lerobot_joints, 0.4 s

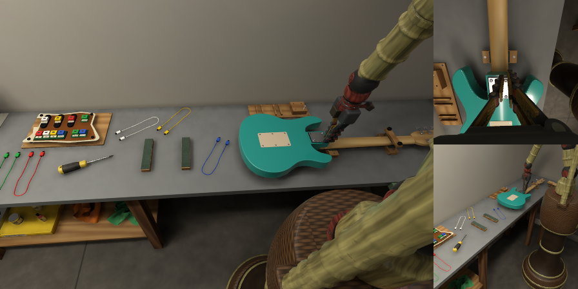R joints 19 21 43 94 1 23 -111, 504 -158 101, 0 0 -100, -100 -4 0, 7. Torso joints 392. Base. Camera -89 362 832, 62 -7 -78, -7 -100 3
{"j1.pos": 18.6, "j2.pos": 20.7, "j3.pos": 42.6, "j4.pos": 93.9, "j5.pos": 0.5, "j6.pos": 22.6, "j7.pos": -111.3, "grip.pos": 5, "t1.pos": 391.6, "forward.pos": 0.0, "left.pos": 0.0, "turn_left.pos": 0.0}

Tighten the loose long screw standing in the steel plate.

{"j1.pos": 18.4, "j2.pos": 20.2, "j3.pos": 42.7, "j4.pos": 94.7, "j5.pos": 0.4, "j6.pos": 22.3, "j7.pos": -56.7, "grip.pos": 0, "t1.pos": 391.6, "forward.pos": 0.2, "left.pos": -0.2, "turn_left.pos": 0.0}
